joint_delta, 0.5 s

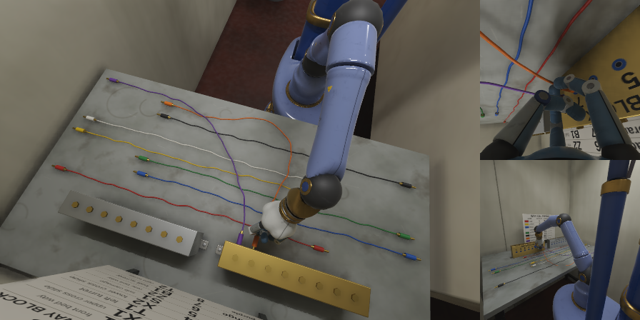R joints -1 30 3 83 -26 47 14, 669 -42 57, 39 -28 -88, 92 12 37, 15, tips 0 28 102, 7 -6 139, -6 -7 139. Torso joints 397. Base. Camera 706 -96 676, -34 -9 -94, -30 95 2

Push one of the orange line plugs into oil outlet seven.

R502539503437505520488494t500500499i486500494m517504492 B500500500
